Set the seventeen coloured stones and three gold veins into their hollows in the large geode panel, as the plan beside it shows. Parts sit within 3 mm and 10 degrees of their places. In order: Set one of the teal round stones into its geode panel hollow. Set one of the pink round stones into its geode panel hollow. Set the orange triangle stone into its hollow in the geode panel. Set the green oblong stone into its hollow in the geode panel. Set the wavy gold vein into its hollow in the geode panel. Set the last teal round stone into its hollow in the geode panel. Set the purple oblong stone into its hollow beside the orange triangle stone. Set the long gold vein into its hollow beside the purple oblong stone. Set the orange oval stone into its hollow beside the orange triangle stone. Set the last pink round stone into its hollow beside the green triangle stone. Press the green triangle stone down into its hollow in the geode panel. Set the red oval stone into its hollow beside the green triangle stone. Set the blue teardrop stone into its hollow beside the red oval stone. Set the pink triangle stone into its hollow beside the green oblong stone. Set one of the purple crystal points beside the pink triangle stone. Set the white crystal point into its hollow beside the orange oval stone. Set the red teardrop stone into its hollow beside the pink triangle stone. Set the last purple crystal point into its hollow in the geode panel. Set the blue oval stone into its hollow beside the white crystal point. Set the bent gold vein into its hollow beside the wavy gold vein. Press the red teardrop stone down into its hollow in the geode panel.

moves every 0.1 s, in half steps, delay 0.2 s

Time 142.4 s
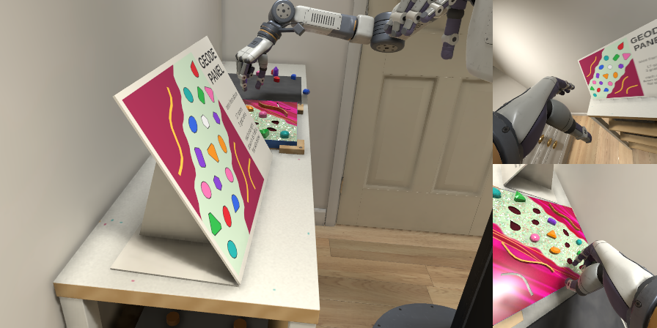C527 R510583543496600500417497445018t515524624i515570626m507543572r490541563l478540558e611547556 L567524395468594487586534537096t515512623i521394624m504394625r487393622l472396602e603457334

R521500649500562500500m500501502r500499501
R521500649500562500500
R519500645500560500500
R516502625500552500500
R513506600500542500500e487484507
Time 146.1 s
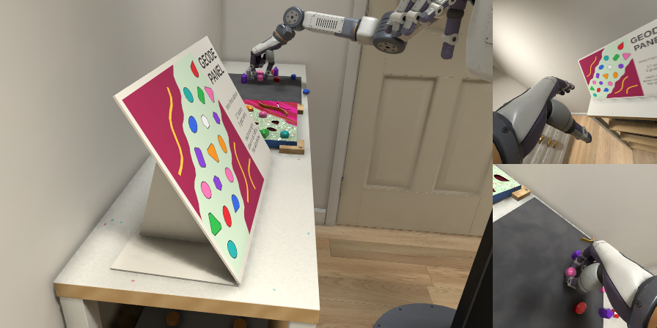C527 R518591602497600501402497517008t515530624i515561625m507544569r490540561l479540555e612546556 L567524396468594487586534537096t515512623i521394624m504394625r487393622l472396602e603457334

R489488404500506500500m500500497r500501497l500501498
R487496377500506500500
R486502363499506499500m500500497l500501498e527520487
R486500357499506499500r499501499e515518490
R485500356500506500500e503518489
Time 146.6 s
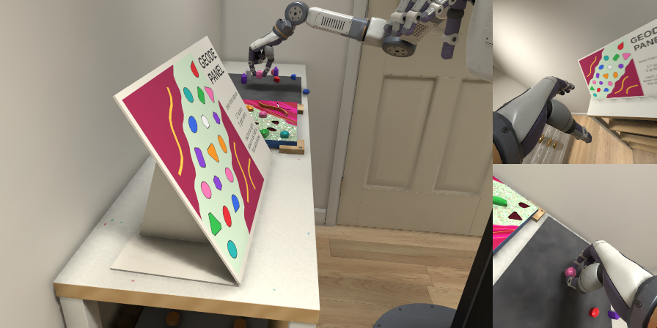C527 R516584581496600501402496521008t515530624i515561625m507544565r490541557l479541552e619548555 L567524396468594487586534537096t515512623i521394624m504394625r487393622l472396602e603457334

R485500353499508501500
R485500356497508500500m500501499r500502499l500501500
R485500356497506500500
R485500356499506499500
R483500358500506500500
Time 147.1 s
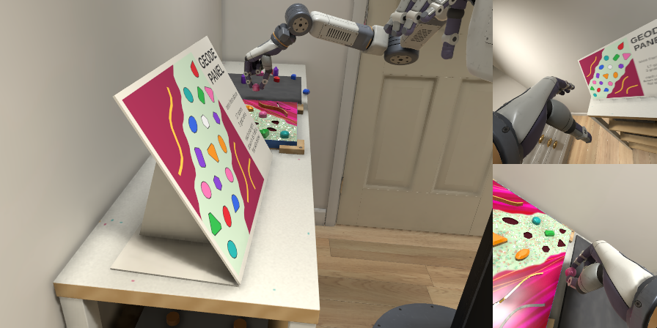C527 R513585545496600501404496528009t515530624i515561625m507545563r490543556l478542551e619554551 L567524395468594487586535537096t515512623i521394624m504394625r487393622l472396602e603457334

R483500355500508500500
R485500359499508499500e417518474
R485500359499506499500
R486500363500506500500
R490502380
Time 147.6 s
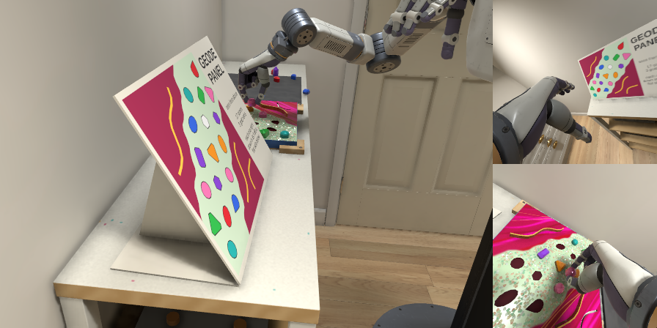C527 R509585513496600502406496533009t515530624i515561625m507545563r490543556l478542551e603559546 L567524395468594487586534537096t515512623i521394624m504394625r487393622l472396602e603457334

R492506407499504499500
R494518445
R498526473
R500524492
R501518499
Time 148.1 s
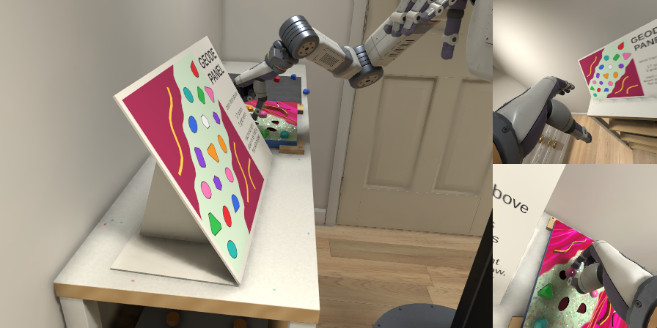C527 R507587486497600502407497537009t515530624i515561625m507545563r490543556l478542551e587566533 L567524395468594487586534537096t515512623i521394624m504394625r487393622l472396602e603457334

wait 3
R500500500
hold
hold
R500502500500504500500
R499504501500506500500
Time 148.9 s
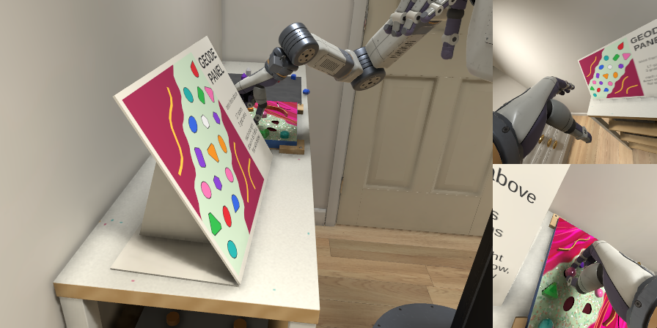C527 R507590485497600501407497537009t515530624i515561625m507545563r490543556l478542551e588567532 L567524395468594487586534537096t515512623i521394624m504394625r487393622l472396602e603457334

R499508501
R501512501
R503512500
R500508500
hold
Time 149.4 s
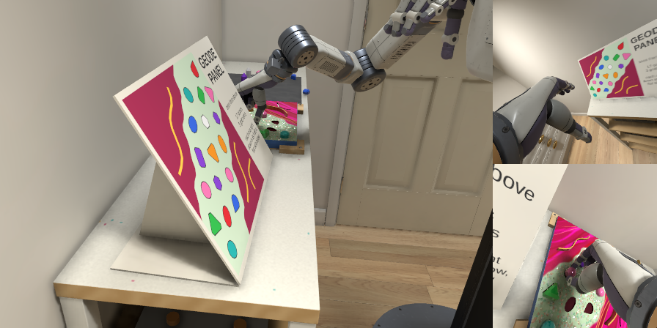C527 R507591486497600501408497539009t515530624i515561625m507545563r490543556l478542551e588568532 L567524395468594487586534537096t515512623i521394624m504394625r487393622l472396602e603457334

hold
hold
Rt501506499i501494499
Rt499500500i500499500
Rt500498500i500502500
R500498500t500496500i500504500
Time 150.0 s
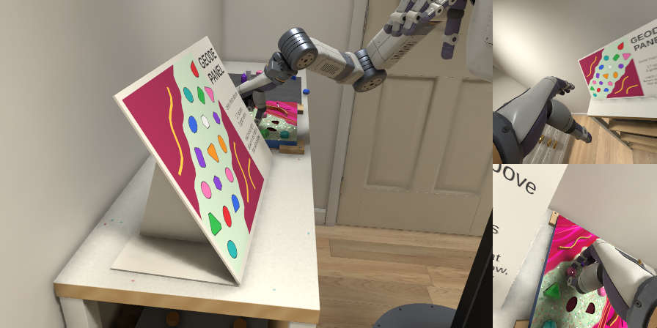C527 R507592486497600501408497539009t515530624i515562626m507545563r490543556l478542551e589568531 L567524395468594487586534537096t515512623i521394624m504394625r487393622l472396602e603457334

R500492500t501494500i500507500m500500502r500499502l500499501
R500482500t500495500m500497504r500496504l501498505
R501466499499498499500t500499500m500499505r500499505l500499503
R503454497497494500500t500498500i500503499m499500506r500499503l501498505
R506460494497482500500m499500506r500501504l500499504e493480521
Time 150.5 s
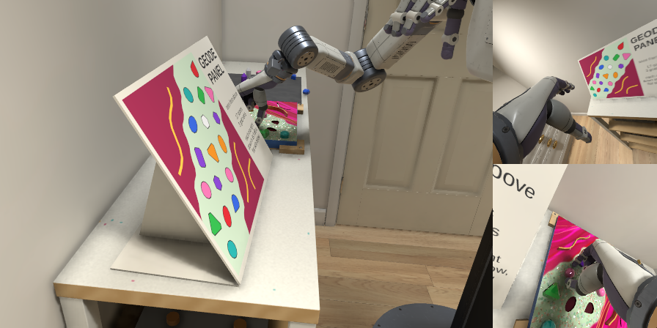C527 R507591486497600501408497539017t515524624i515567626m507545564r490543557l478542552e588568531 L567524395468594487586534537096t515512623i521394624m504394625r487393622l472396602e603457334

R510478493496468499500i500502500m500500506
R515494487493452499500m500499504r500501503
R519500483490438499500m500500502r500500502l501500501
R521500481490430496500l501500501
R519498480489428495500r500499501
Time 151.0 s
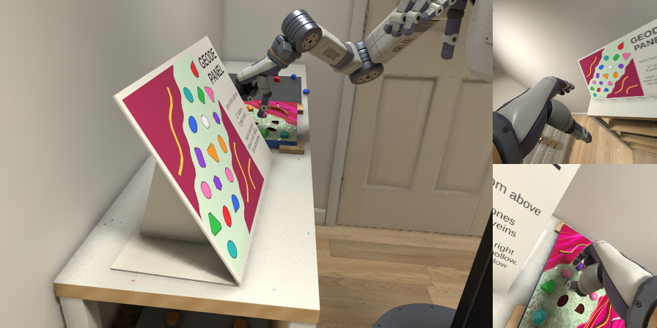C527 R509583484498600498402498520021t515522624i515572626m506543573r490542563l478539558e588563537 L567524395468594487586534537096t515512623i521394624m504394625r487393622l472396602e603457334

R519500480490430493500r500499501
R519500480490432493500
R517502483493440493500r500499501
R512502484494450494500
R507508490496468496500
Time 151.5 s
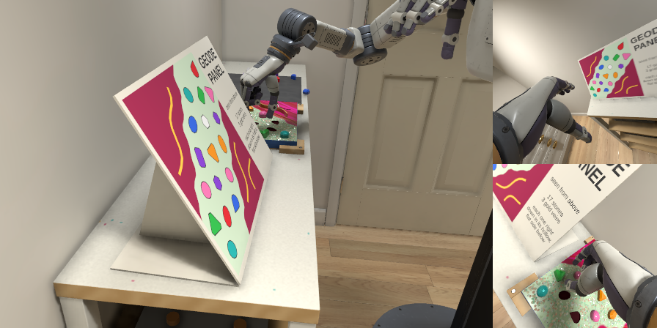C527 R514583478506599491408502461021t515522624i515572626m506543574r490541565l479539559e592553548 L567524395468594487586534537096t515512623i521394624m504394625r487393622l472396602e603457334

R503514494497484497500
R501516499499494499500
R501512499
R501506501
hold
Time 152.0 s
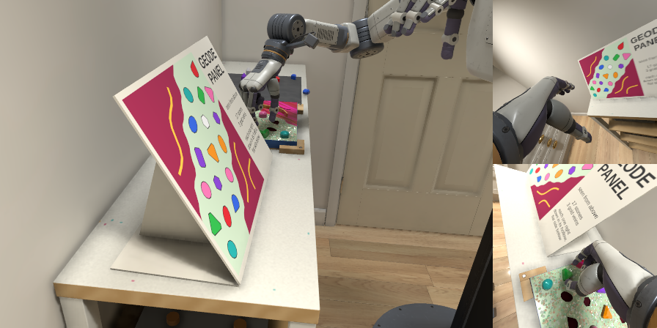C527 R516585476512599490421503439021t515522624i515572626m506543574r490540566l479539559e590550550 L567524395468594487586534537096t515512623i521394624m504394625r487393622l472396602e603457334

R500500500
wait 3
R500502500
R499506501499500499500
R499512501
R500518500499500499500
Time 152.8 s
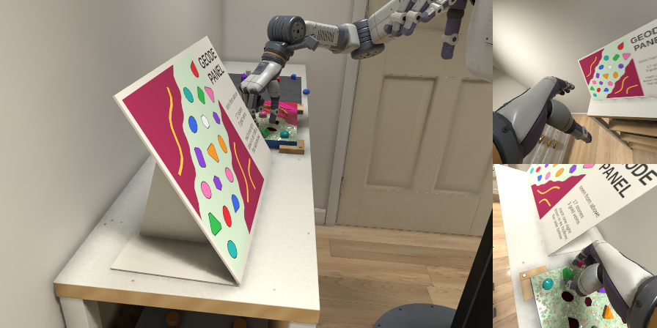C527 R516586476512599490421503439021t515522624i515572626m506543574r490540566l479539559e591550549 L567524395468594487586535537096t515512623i521394624m504394625r487393622l472396602e603457334

R501522501
R501520501
R500514500
R500508500t500505500i500494500
hold
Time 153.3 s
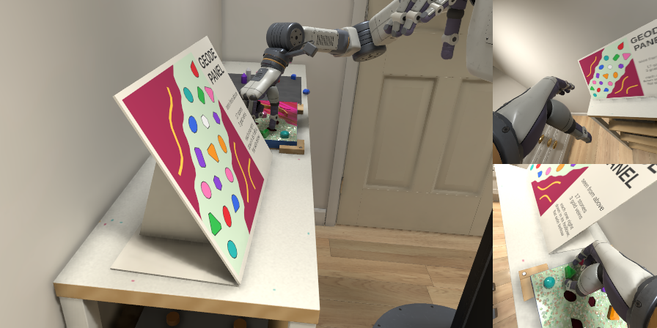C527 R516590476513599489421503439021t515522624i515572626m506543574r490540566l479539559e592552549 L567524395468594487586534537096t515512623i521394624m504394625r487393622l472396602e603457334

Ri500494500
Rt500504500i500494500
Rt499504500i500494500
Rt499500500i500497499
Rt500504499i501494498r500500499
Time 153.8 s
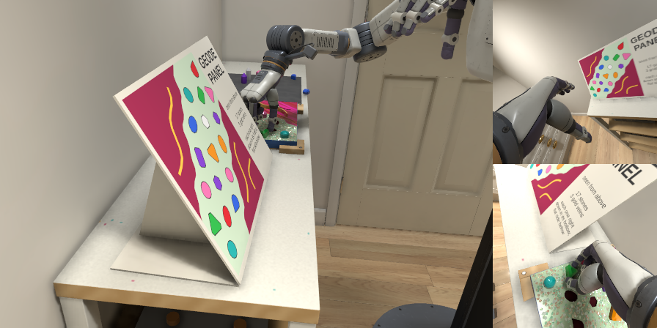C527 R516591476513599489421503439013t516526624i515566626m506543574r490540566l479539559e592552549 L567524395468594487586534537096t515512623i521394624m504394625r487393622l472396602e603457334

Rt501509498i501490497m500500497r500500497l500500498
R500500500t502513497i502489497
R500492500m500500497r500500497l501500497
R500482500i501488497m500500497r500500497
R500474500502500504500t501512497m500500497r500500497l501501498
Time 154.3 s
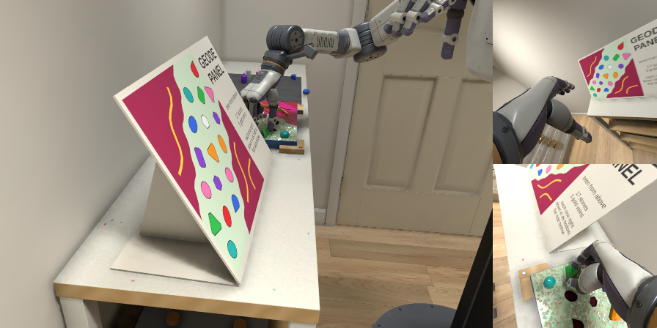C527 R516591476513599489421503439012t515527624i515563625m506544572r490540564l479539558e592552549 L567524395468594487586534537096t515512623i521394624m504394625r487393622l472396602e603457334

R501472499503500508500i501488496m500500497r500500497l500500498
R504482498509498517500
R507494498513498521500m500500497r500500497l500500498
R506506497512498519500
R504512498507498513500
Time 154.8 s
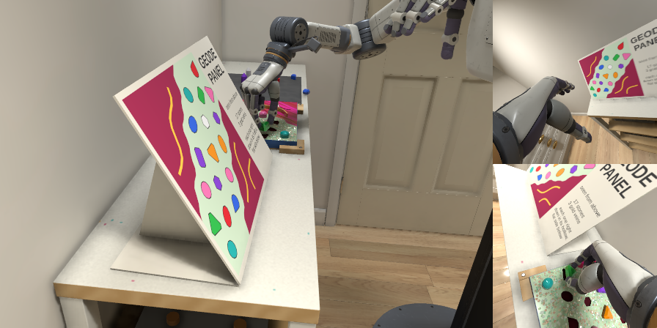C527 R516586476507599492421500438011t515527624i515563625m506544568r490540560l479540554e592550550 L567524395468594487586534537096t515512623i521394624m504394625r487393622l472396602e603457334

R501516499i501497499m500501497r500501499l500501498
R500514500501500501500i500498500
Rt500499501i500500501r499501499
Rt499496501i499502501m500500501r499502500 L500500500
R500500500500500500500m500500502l500500501
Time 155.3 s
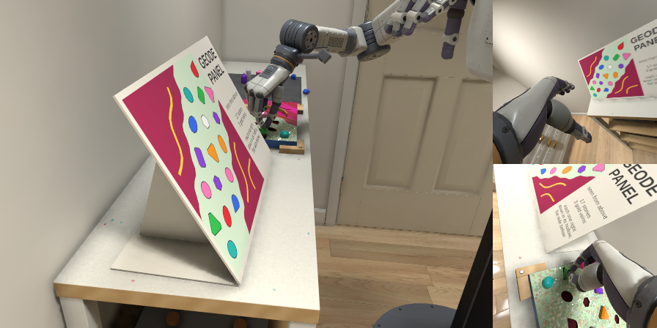C527 R517588476497600498422496437000t516539622i517553622m507545564r491540557l479541552e595551550 L567524395468594487586534537096t515512623i521394624m504394625r487393622l472396602e603457334

Rm500500503r500501502l500500502
Rt500501500i500498500
Rt500503500i500497500
Rt500504499i500496499m500500499r500500499l501500500
Rt500502500i500498500l501500499
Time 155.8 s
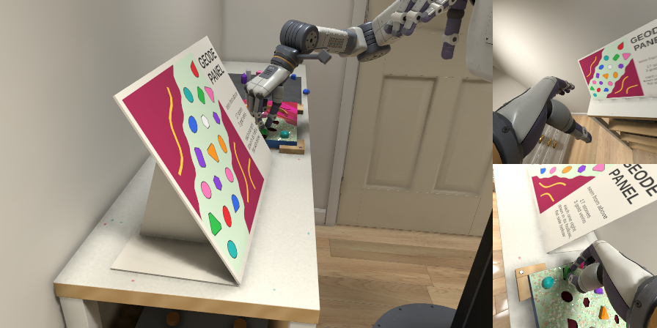C527 R517588476497600498422496438000t516535623i517555623m507544565r490542558l478541553e595552550 L567524395468594487586534537096t515512623i521394624m504394625r487393622l472396602e603457334

Ri500498500m500499500r500500499l501500500
Ri500499500m500500501r500500501
hold
Rm500500501
Rl500500501
